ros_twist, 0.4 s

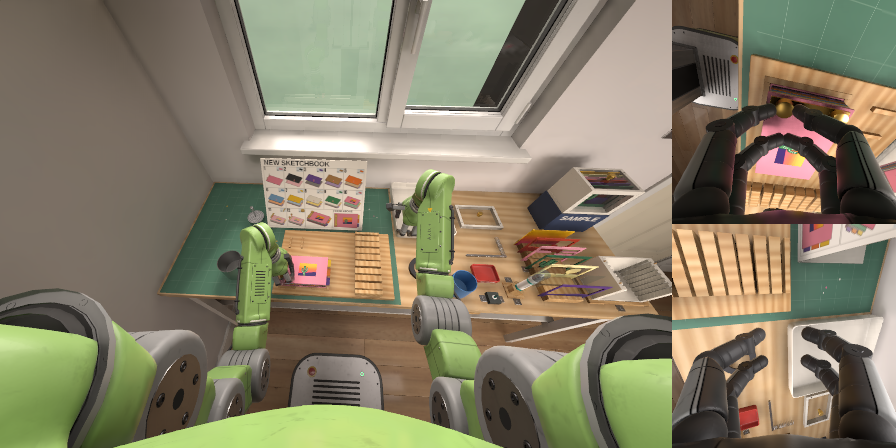R 573 -215 188, 25 4 -97, 97 -1 25, 39, tips 19 -28 147, 18 28 147, -18 28 147, -18 -28 147. L 417 192 70, 3 -14 -99, 98 18 0, 16, tips 18 16 146, 18 -16 145, -18 -6 142, -18 6 142. Base. Head 2 55. Camera 105 3 834, 58 2 -82, 4 -100 0

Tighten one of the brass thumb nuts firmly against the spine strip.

right_twist: {linear: {x: 0.000, y: 0.000, z: 0.000}, angular: {x: 0.00, y: 0.00, z: 0.00}}
right_gripper: {position: 0.039}
right_thumb: {thumb_x: 0.000, thumb_y: 0.000, thumb_z: 0.000}
right_index: {index_x: 0.000, index_y: 0.000, index_z: 0.000}
right_middle: {middle_x: 0.000, middle_y: 0.000, middle_z: 0.000}
right_ring: {ring_x: 0.000, ring_y: 0.000, ring_z: 0.000}
left_twist: {linear: {x: -0.005, y: 0.001, z: 0.000}, angular: {x: 0.00, y: 0.00, z: -0.27}}
left_gripper: {position: 0.001}
left_thumb: {thumb_x: 0.000, thumb_y: 0.008, thumb_z: 0.006}
left_index: {index_x: 0.000, index_y: -0.015, index_z: 0.011}
left_middle: {middle_x: 0.000, middle_y: -0.015, middle_z: 0.011}
left_ring: {ring_x: 0.000, ring_y: 0.015, ring_z: 0.011}
cmd_vel: {linear: {x: 0.000, y: 0.000}, angular: {z: 0.000}}
head: {pan: 0.00, tilt: 0.00}
